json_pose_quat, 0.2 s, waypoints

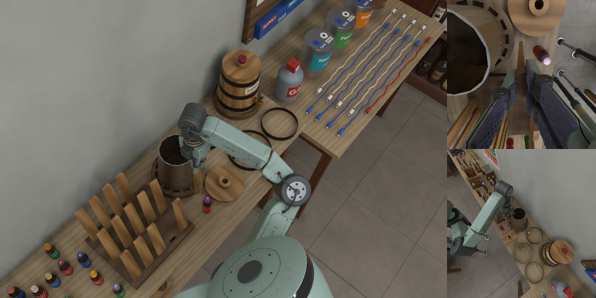R 627 -16 211, -8 -3 -100, -85 -51 8, 10. Base. Camera -23 193 1496, 46 -21 -86, -33 -94 6
{"arm": {"position": [0.627, -0.016, 0.211], "rotation": [0.032, 0.869, -0.493, -0.028], "gripper": 0.010}, "base": [0.000, 0.000, 0.000]}

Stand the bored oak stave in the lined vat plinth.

{"arm": {"position": [0.643, -0.026, 0.210], "rotation": [0.032, 0.869, -0.493, -0.021], "gripper": 0.000}}
